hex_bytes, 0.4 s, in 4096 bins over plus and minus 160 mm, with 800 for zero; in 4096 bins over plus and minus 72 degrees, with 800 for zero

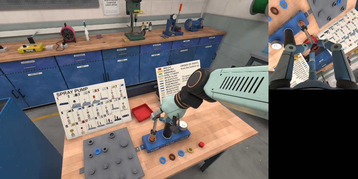R 108 418 336, -34 89 30, -68 -46 57, 23, tips 0 -14 144, 21 7 147, -21 7 147. Base. Camera 669, 0 62 78, 100 0 0

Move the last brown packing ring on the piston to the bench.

A2F6A573F8B57FD8CFF10800800800800800800800800800800800800
